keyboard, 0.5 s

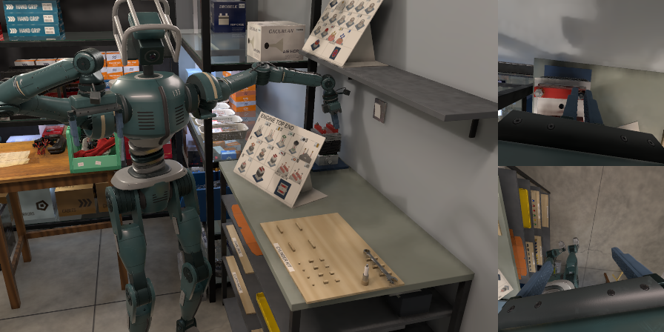R -412 424 1176, 0 100 0, -82 0 -57, 110. L 409 640 1970, 27 96 2, 14 -2 -99, 12. Base. Camera 842, 0 40 92, 100 -1 0

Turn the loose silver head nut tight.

L> e10 l1 x5
